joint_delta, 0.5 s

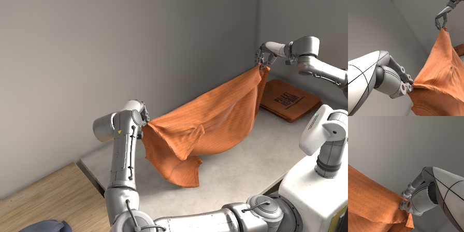R joints 53 76 -9 132 62 -82 52, 595 -308 441, 47 10 -88, 87 13 48, 0, tips 17 40 135, 25 55 136, 8 57 136, -11 52 131. L joints 93 96 -65 107 140 -43 -26, 605 285 442, 29 -42 -86, -48 71 -51, 0, tips 17 -43 135, 26 -55 136, 7 -51 135, -11 -51 131. Torso joints 641. Base. Camera -292 746 1195, 67 -44 -60, -60 -80 -8

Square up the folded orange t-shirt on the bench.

R508537580478588520444500t506543477i493475487m497487492r500500500 L546533529522509482559500t506459478i493524487m498510493r500500500 B500500500
